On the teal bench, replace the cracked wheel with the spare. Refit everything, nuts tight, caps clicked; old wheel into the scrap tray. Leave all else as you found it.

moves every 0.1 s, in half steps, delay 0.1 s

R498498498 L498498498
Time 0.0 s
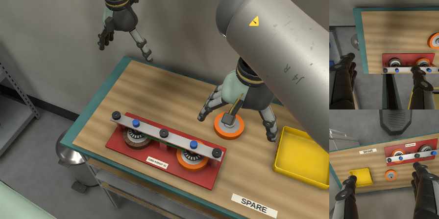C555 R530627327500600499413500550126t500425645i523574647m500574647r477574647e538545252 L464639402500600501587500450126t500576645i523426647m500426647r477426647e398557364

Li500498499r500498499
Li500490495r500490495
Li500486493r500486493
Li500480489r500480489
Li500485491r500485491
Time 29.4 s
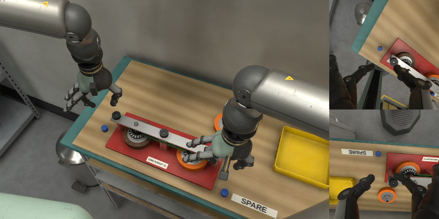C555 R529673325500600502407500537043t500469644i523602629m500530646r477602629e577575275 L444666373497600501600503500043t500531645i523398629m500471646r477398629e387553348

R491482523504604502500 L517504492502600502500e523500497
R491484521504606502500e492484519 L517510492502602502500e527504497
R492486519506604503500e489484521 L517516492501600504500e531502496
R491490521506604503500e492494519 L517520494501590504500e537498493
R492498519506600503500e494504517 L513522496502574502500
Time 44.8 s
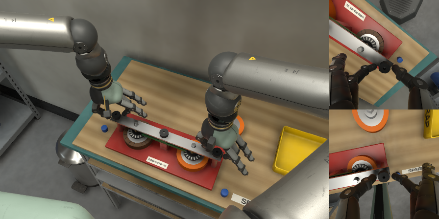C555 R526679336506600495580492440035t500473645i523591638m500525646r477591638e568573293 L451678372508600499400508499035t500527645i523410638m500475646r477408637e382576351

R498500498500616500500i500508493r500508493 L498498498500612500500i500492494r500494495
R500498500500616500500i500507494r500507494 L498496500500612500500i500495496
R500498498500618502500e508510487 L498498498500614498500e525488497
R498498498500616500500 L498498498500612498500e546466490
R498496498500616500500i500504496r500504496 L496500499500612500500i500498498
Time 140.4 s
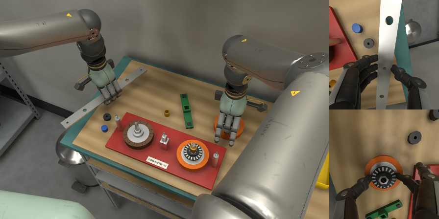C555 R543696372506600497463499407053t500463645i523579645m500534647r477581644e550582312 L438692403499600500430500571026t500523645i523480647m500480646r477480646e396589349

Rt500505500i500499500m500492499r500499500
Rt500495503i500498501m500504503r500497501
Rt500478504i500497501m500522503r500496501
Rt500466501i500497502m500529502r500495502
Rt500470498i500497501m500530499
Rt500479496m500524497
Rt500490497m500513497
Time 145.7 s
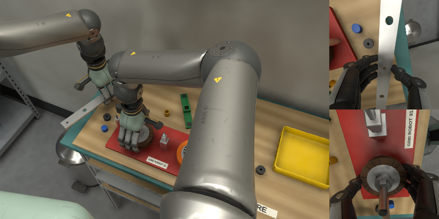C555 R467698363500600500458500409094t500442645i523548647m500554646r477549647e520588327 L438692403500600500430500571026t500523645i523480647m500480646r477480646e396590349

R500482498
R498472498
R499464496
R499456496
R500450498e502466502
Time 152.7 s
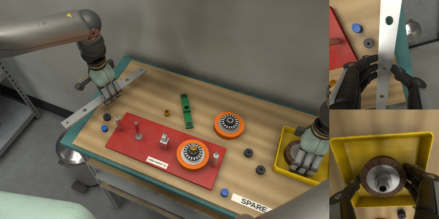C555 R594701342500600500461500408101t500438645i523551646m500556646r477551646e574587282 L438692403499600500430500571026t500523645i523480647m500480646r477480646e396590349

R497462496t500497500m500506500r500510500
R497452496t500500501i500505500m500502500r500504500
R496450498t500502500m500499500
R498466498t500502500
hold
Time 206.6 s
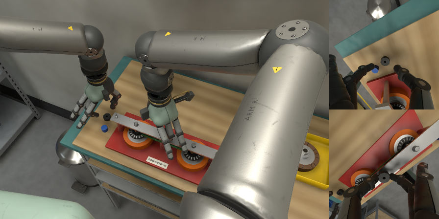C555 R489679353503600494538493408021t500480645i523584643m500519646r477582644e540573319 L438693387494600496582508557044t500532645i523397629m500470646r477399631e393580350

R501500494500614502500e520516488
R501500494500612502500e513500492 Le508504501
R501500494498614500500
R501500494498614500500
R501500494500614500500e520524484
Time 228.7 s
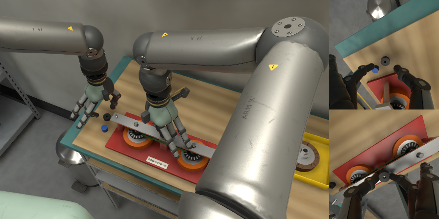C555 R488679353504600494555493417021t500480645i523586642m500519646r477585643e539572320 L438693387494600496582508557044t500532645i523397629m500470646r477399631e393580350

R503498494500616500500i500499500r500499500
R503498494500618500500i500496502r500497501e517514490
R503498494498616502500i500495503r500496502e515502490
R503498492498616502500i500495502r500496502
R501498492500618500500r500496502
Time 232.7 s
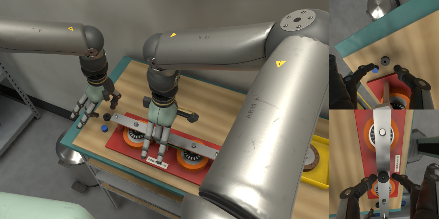C555 R489679353498600493475493403034t500473645i523598633m500525646r477599633e541568318 L438693387493600496582508557044t500532645i523397629m500470646r477399631e393580350

R496498498500384500500
R498498498502386500500i500504496e472482511
R499500496502386500500e485496506
R499498496502386500500r500504496e494502503
R499498496500384498500e494498503
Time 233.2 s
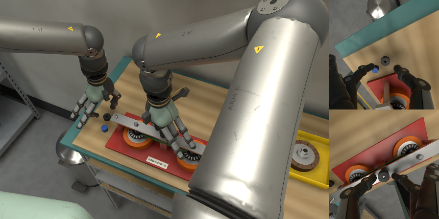C555 R489679353505600495575493434034t500473645i523598634m500525646r477598633e534562321 L438693386494600496582508557044t500532645i523397629m500470646r477399631e393580350

R500498498500384498500i500504496e498504502
R498498498500386500500
R499498496500386500500r500504496e508504497
R501498496502386498500
R501500496502384500500
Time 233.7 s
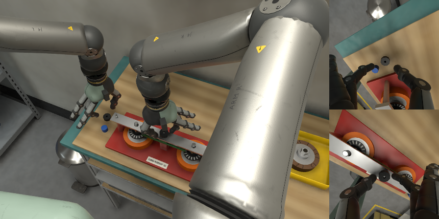C555 R489679353507600502593493535034t500473645i523597634m500525646r477598633e534561321 L438693387494600496582508557044t500532645i523397629m500470646r477399631e393580350

R498498498500400500500i500504497r500506494
R498496498500446500500
R498498498
Ri500504496r500504496
hold
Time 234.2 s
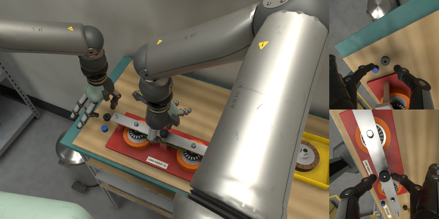C555 R489679353504600505560493580034t500473645i523600632m500525646r477599632e535558320 L438693386493600496582508557044t500532645i523397629m500470646r477399631e393580350

Rt500502500m500498500
Rt500505500m500495500
Rt500509500
Rt500504500m500495500r500504496
Rt500504500m500500501
Rm500496499
Rt500511496i500502498m500481493r500502498
Rt500520492i500499501m500468485r500499501
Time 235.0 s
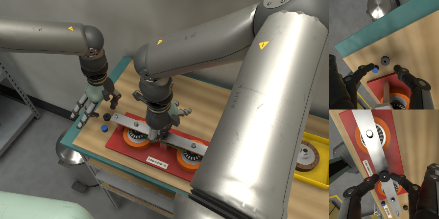C555 R489679353504600505560493580025t500479645i523599633m500522647r477598633e535558320 L438693386493600496582508557044t500532645i523397629m500470646r477399631e393580350

R498498498500516500500t500523489i500496503m500464481r500496503
R498498498500556500500i500495504r500495504
R498498498500592500500t500524489i500494504m500464481r500495504
R498498498500604500500i500494504r500495504
R500498498500606500500
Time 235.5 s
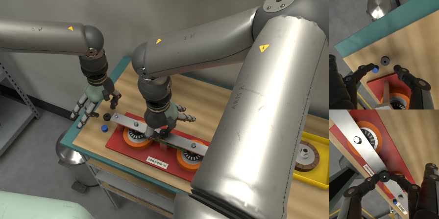C555 R489679353506600503585493552020t500481644i523593637m500519646r477593637e535561320 L438693386493600496582508557044t500532645i523397629m500470646r477399631e393580350

R500498498500606500500i500495503
R500498498500606500500i500495503e499524504
R500498498500606500500
R500498498500606500500i500496502
R502498496500606500500
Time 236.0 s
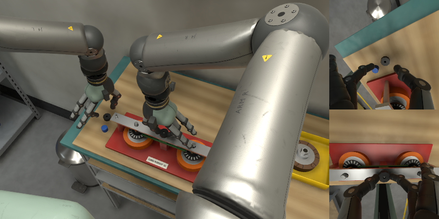C555 R489679353506600497590493457020t500481644i523586642m500518646r477588641e537568321 L438693387494600496582508557044t500532645i523397629m500470646r477399631e393580350

R502498496500606500500
R501498496500604502500i500497501m500465481
R501498496500606502500e517522490
R501498496500606500500i500497501
R501496494498606500500i500497501
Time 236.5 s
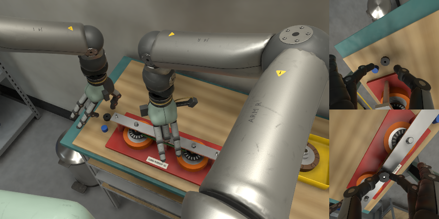C555 R489679353500600493513493401020t500481644i523581644m500518646r477588641e542575318 L438693387494600496582508557044t500532645i523397629m500470646r477399631e393580350

R501498494498604502500e513506492 Le506506499
R501498494500596500500
R501498494500576500500e511502495
R501498494500556500500
R499498494500548500500
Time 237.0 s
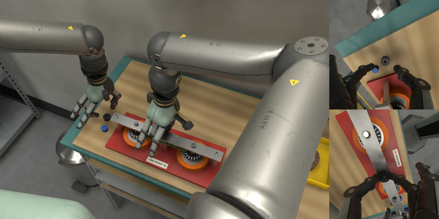C555 R489679353495600495431493428020t500481644i523578645m500518646r477588641e546578315 L438693386493600496582508557044t500532645i523397629m500470646r477399631e393580350

R499498494500548500500
R499498494500548500500
R499498494500548500500
R499498494500548502500
R499498494500548502500
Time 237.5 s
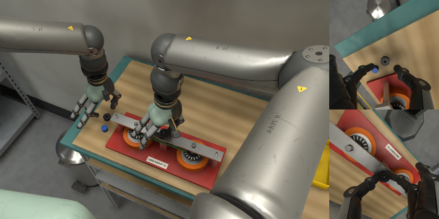C555 R489679353494600498406493466020t500481644i523578645m500518646r477588641e549581314 L438693387493600496582508557044t500532645i523397629m500470646r477399631e393580350

R499498494500550500500
R499498494500546500500
R499498494500532500500
R499498496500520500500
R498498498500494500500
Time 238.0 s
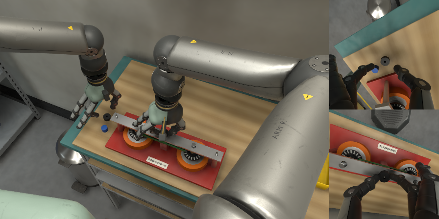C555 R489679353493600501400493505020t500481644i523578645m500519646r477588641e551583312 L438693387493600496582508557044t500532645i523397629m500470646r477399631e393580350

hold
hold
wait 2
Rt500516494m500475489r500501500
R499498496500498500500t500504499m500494498
Rt500499500m500501500
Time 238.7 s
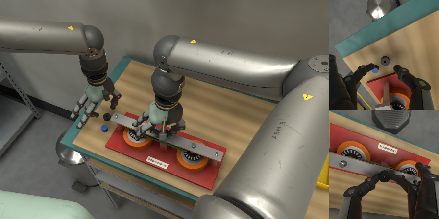C555 R489679353493600500400493502020t500481644i523578645m500519646r477588641e550583312 L438693386493600496582508557044t500532645i523397629m500470646r477399631e393580350

hold
R498494498t500499500r500498501
R498488498t500499500m500500499
R498478498t500496500m500503500r500498502
R502470496502498500500t500492500i500510495m500507500r500506496e502472502
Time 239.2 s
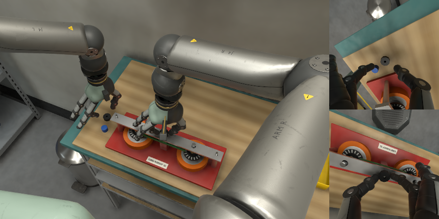C555 R489678353493600500400493501025t500479645i523578645m500521647r477586641e550583312 L438693386493600496582508557044t500532645i523397629m500470646r477399631e393580350

R519462492500490500500t500491500i500514492m500508500r500512492e513454494
R544460485500478498500i500514492r500510493e525442479
R573470477500466498500i500512492r500510493e537450462
R595482470500458498500i500509493r500507494e551468446
R605494465500452500500i500508494e556486437
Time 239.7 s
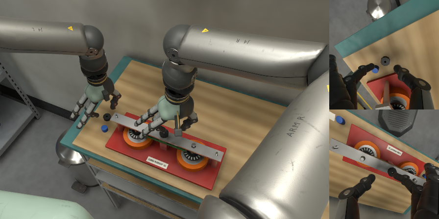C555 R498670350494600500401494486042t500470645i523593636m500529646r477598634e556571307 L438693386494600496582508557044t500532645i523397629m500470646r477399631e393580350

R605504465500452500500e548496440
R603512467498452498500i500504497r500503497e541500445
R603516469500452498500i500502498e533504448
R601522468500452498500e533510446
R599526468500454498500r500503497e529518449
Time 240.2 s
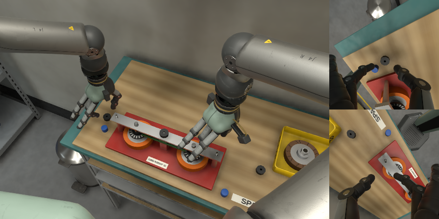C555 R528671342494600497418493444043t500469645i523601630m500530646r477600631e570569289 L438693386493600496582508557044t500532645i523397629m500470646r477399631e393580350

R599534468498454500500e526518455
R595540470498456500500e518516466
R586554471500458498500e511520477
R576564475500464498500e505530489
R550560484500476500500e502532500
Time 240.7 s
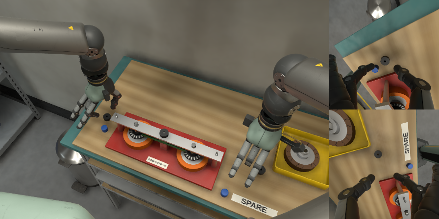C555 R554682334496600494447492415043t500469645i523602629m500530646r477600631e577574277 L438693386493600496582508557044t500532645i523397629m500470646r477399631e393580350

R523548491500488500500e497530508
R505528495e496516512
Re497502510
hold
R498496498
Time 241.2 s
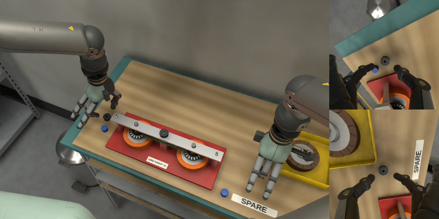C555 R561694332496600493458492410043t500469645i523602629m500530646r477600631e577579276 L438693386493600496582508557044t500532645i523397629m500470646r477399631e393580350

R498500498t500501500m500499500r500503498 L498500498t500499500m500501500r500498498
R498510498t500505500m500495500 L499510496t500496500m500505500
R497520496500498498500 L499522496
R497526496m500495500 L497530496t500496500m500505500
R496530498t500504500m500496500 L496532498t500496500m500505500
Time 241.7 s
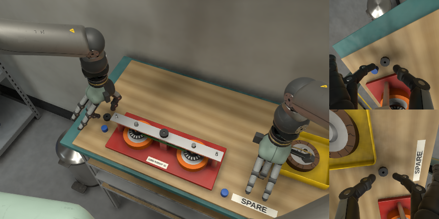C555 R561696331497600493458492410037t500472645i523602629m500526646r477602630e576580277 L438695386493600496582508557038t500529645i523397629m500474646r477400632e394582350

R498524498t500504500m500496500 L498526498t500496500m500505500
R498516498t500504500m500496500 L499518496t500496500m500505500
R498506498t500504500m500496500 L498508498t500496500m500505500
Rt500504500m500496500 Lt500496500m500505500
Rt500504500m500496500 Lt500496500m500501500
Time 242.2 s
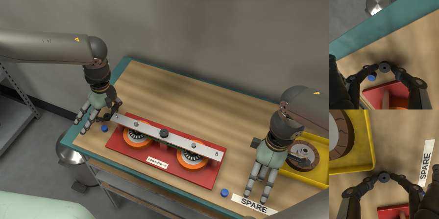C555 R561702331497600493458492409026t500477645i523602629m500521646r477603629e576583279 L438702386493600496582508557026t500524645i523397629m500480646r477400632e395587349

Rt500501500i500500501m500497499r500499501 L496498498t500499500m500503499
R498492498t500504498i500498502m500492497r500496504 L496492498t500496499i500504503m500508497r500499499e498512500
R496484499t500507497i500494505m500487495r500494505 L496484498t500493498i500506505m500514495r500503502
R492468499502492500500t500508497i500494505r500494505 L496466498500496500500i500506505r500506505
R486450500502478500500i500494505r500494505 L499446496502486500500t500491497i500506505r500506505
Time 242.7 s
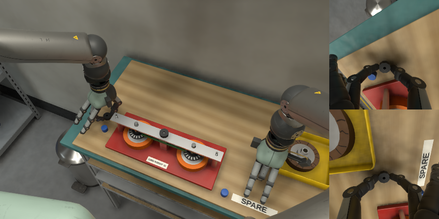C555 R561701331497600493458492409022t500479644i523600631m500519646r477600632e576583278 L438700386493600496582508557023t500523645i523400631m500482646r477402633e394587350

R472434500502448500500t500508498i500494505r500494505 L501424492504458501500i500506505r500504503
R457426503504418501500i500493505r500493505 L507412489506430501500i500507505r500504502
R449434504506404501500i500493504 L508422487508412501500i500507504r500503502e480468501
R449444504504402501500i500493504 L508442483508402503500i500507504r500503502e492478501
R449452504504400501500i500493504r500496502 L512456483506396501500i500507504r500505503e498476500
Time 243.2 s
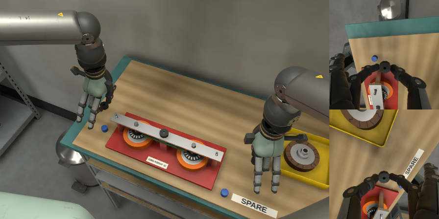C555 R553684332499600496513496401022t500479645i523590639m500518646r477590639e577575276 L439682384495600498547504588022t500522645i523410639m500483646r477411639e386578351

R449460504502398498500i500493504r500496503 L512466485506394501500i500507504r500504502e504476499
R449466504502400496500i500493504r500495503 L510474485508394501500i500507504e500478500
R447466505502400496500i500494503 L510478483506394499500i500506503r500503501e502480498
R449472504501402496500i500495502r500500499e482474530 L508482485506396497500r500504502e498490502
R447478503499398496500r500500499e479474536 L510486483506394499500r500505502e502496500
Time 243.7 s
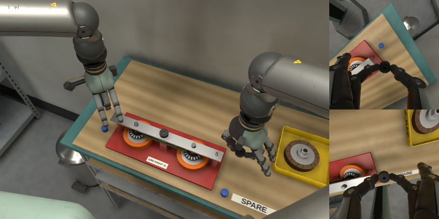C555 R540674334503600500588497453022t500479645i523581644m500518646r477584643e575568280 L443673381497600500452498588022t500522645i523420644m500483646r477415642e385571351

R447486503499398496500r500498501e477478537 L510490485504394497500r500505502e504494501
R451496504499404494500r500495502 L510492485504394497500e500496500
R463510503501426496500 L510492485504394497500e502500500
R476520501500452498500e491524521 L512496483505396495500e504504499
R488514498500476498500r500498501e499528510 L512498483505396495500e500510500
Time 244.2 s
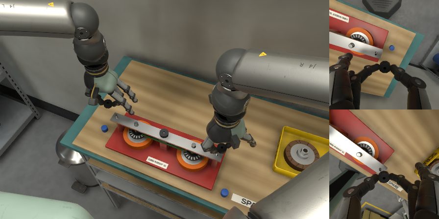C555 R528672335506600503592493538022t500479645i523577645m500518646r477580644e569563289 L447670377499600503400498507022t500522645i523422645m500483646r477421645e384570351

Re499516506 L512502483503394492500e504508499
L510504483503394492500e498516502
R496498498 L508506483503398492500e498528502
L508514485501406492500e498534504
L507518489501422492500e500532500
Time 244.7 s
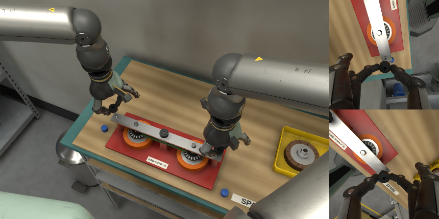C555 R527674335507600504588492547022t500479645i523577645m500518646r477578645e570567289 L450671373501600506439505421022t500522645i523422645m500483646r477421645e384573351

L503512492501452496500
hold
hold
hold
hold
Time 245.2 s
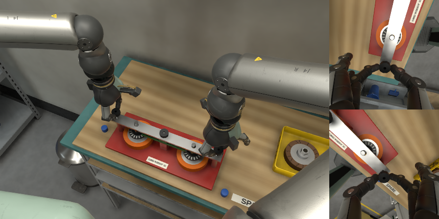C555 R527674335507600504588492547022t500479645i523577645m500518646r477578645e570567289 L452674372502600507472507404022t500522645i523422645m500483646r477421645e384578351

hold
R496498499 L496500499
hold
L496498498
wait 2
R496502499 L496502498
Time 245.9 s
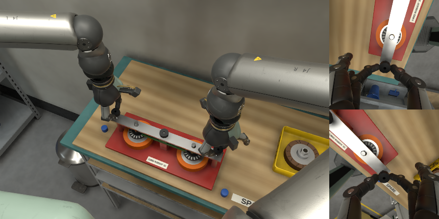C555 R526674336507600504588492547022t500479645i523577645m500518646r477578645e569567290 L452674372502600507472507404022t500522645i523422645m500483646r477421645e383578351

R496506499 L496506499
R496506498 L494506499
L496504498
R498500498 L496504498
R498502498
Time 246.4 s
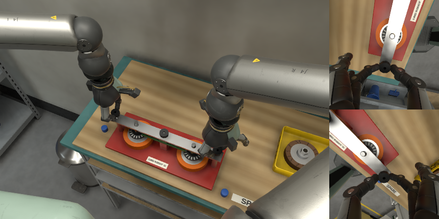C555 R526676336507600504588492547022t500479645i523577645m500518646r477578645e569568290 L451675372502600507472507404022t500522645i523422645m500483646r477421645e383578351

L498500498
hold
hold
hold
R496502498 L496502498
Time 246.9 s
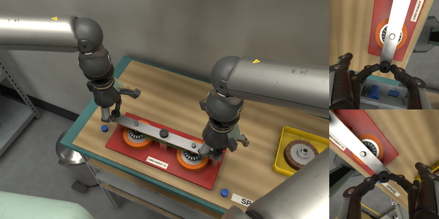C555 R526676336507600504588492547022t500479645i523577645m500518646r477578645e569568290 L451676372502600507472507404022t500522645i523422645m500483646r477421645e383579351

R496506498 L496508498t500491497m500511497r500501501
R498508498 L498510498
R498506498500508500500 L498508498500508500500
R498502498500548500500 L498502498500548498500
R498498498500592500500 L498498498500592498500e496476501
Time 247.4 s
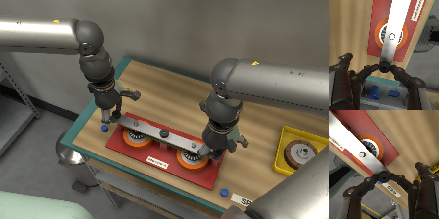C555 R526678336507600504589493545022t500479645i523577645m500519646r477578645e569569291 L451678372502600507470507405022t500522644i523422645m500482647r477422645e384580351

R498498498500612500500 L498500498500614498500
R498500498500616502500 L498500498500616500500
R498500498500616502500e495510507 L499498496500616500500e510474499
R499498496498616500500 L499498496500616498500
R499498496498616500500 L499498496498618498500e521468497
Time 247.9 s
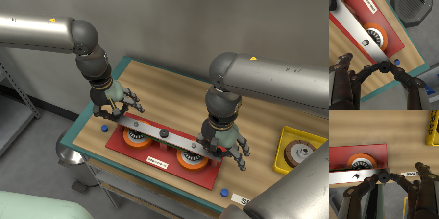C555 R526678336506600497587493451022t500479645i523577645m500519646r477578645e568572292 L451678372507600502404507473022t500522644i523422645m500482647r477422645e383573351

R499500496500616500500 L499500496498616500500
R499498496500614500500 L499500494500616500500
R499498496500614500500e507512491 L499498494500616498500
R499500496500616500500 L497498496500616498500e544470489
R499498496500616500500 L497498496500616500500
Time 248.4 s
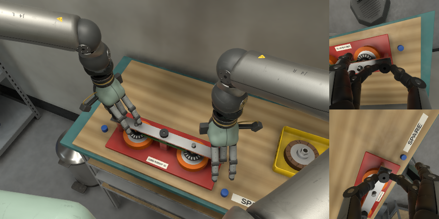C555 R526678336500600493497493400022t500479645i523577645m500518646r477578645e570576290 L452678372505600494432508573022t500522644i523422645m500483647r477422645e390565350

R499498496500612500500 L495498495500614500500
R499498496500610500500 L495498495500612498500e527504495
R497498496500612502500 L495500495500612498500e508524503
R497498496500616502500 L495500495500614498500e505532505
R497498496500616500500 L495498495500616500500e508526503
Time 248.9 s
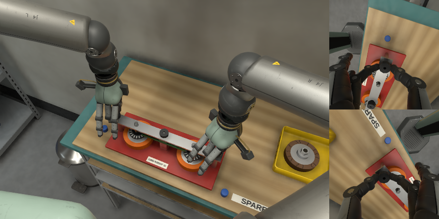C555 R526678336493600497411493455022t500479645i523577645m500518646r477578645e573579284 L452678372498600493532508594022t500522644i523422645m500483647r477422645e398561348

R497498496500614500500t500508497m500489497 L495500495500616500500e514516500
R497498496500616502500 L495500495500618500500e510508499
R497498496500614502500 L494498497500614500500e510500497
R496498498500614500500 L494500497500616500500e504498499
R496498498500616500500 L494500497500616498500e494500501
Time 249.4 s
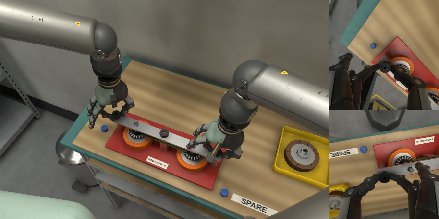C555 R526678335494600504419492558022t500480644i523577645m500519646r477578645e575582279 L451678372492600499599508515022t500523644i523422645m500483647r477422645e399564348

R494498497500616500500 L494500497500618498500e494498501
R496498499500614500500 L494498499500616500500e492498501
R496498499500618502500e492504517 L494498499500618500500
R496498498500610502500 L496500499500610498500
R498498498500572500500 L496500498500572498500
